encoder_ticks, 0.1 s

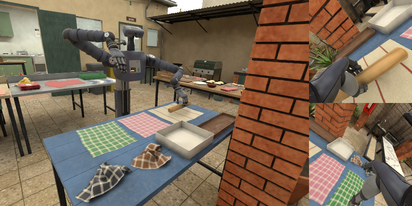R joints 11 121 8 126 103 -58 41, 428 -331 398, 0 0 -100, 100 0 0, 96, tips 15 -12 123, 21 106 124, 4 106 125, -13 107 122, -28 104 102. L joints 63 53 -86 114 30 -66 75, 531 204 78, 4 0 -100, -100 -2 -4, 38, tips 15 -19 124, 21 -72 126, 4 -72 126, -12 -71 122, -28 -67 110. Torso joints 723. Base. Camera 1330 -852 529, -70 64 -32, 67 74 4
2173,3424,2139,3478,3216,1393,2518,96,15,-12,123,21,106,124,4,106,125,-13,107,122,-28,104,102,2764,2655,1069,3349,2385,1295,2903,38,15,-19,124,21,-72,126,4,-72,126,-12,-71,122,-28,-67,110,723,0,0,2048

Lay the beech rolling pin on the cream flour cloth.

2174,3424,2138,3478,3216,1392,2519,96,15,-12,123,21,106,124,4,106,125,-13,107,122,-28,104,102,2735,2677,1065,3410,2347,1270,2938,23,15,-46,117,20,-57,122,4,-62,123,-12,-67,121,-28,-66,109,723,0,0,2048
